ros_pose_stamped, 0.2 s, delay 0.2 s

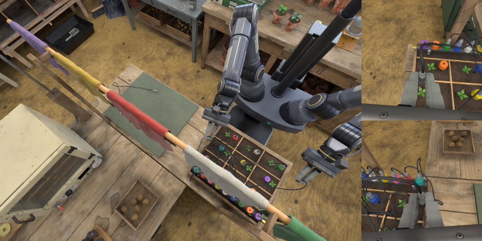R 555 -192 280, 75 13 -65, 17 -99 0, 11. L 496 206 281, 75 -4 -66, -4 -100 1, 11. Base. Camera 787 -132 1018, -28 -26 -92, -58 81 -5
right_pose: {position: {x: 0.5551, y: -0.1922, z: 0.2800}, orientation: {x: -0.905, y: -0.075, z: -0.417, w: 0.036}}
right_gripper: {position: 0.0107}
left_pose: {position: {x: 0.4963, y: 0.2061, z: 0.2813}, orientation: {x: 0.912, y: -0.015, z: 0.409, w: 0.015}}
left_gripper: {position: 0.0107}
base: {forward: 0.0000, left: 0.0000, turn_left: 0.000}

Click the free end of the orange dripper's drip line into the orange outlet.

right_pose: {position: {x: 0.6078, y: -0.1261, z: 0.2426}, orientation: {x: -0.905, y: -0.075, z: -0.417, w: 0.037}}
right_gripper: {position: 0.0000}
left_pose: {position: {x: 0.6160, y: 0.1722, z: 0.2569}, orientation: {x: 0.902, y: -0.061, z: 0.427, w: 0.036}}
left_gripper: {position: 0.0003}
base: {forward: -0.0001, left: 0.0001, turn_left: 0.000}
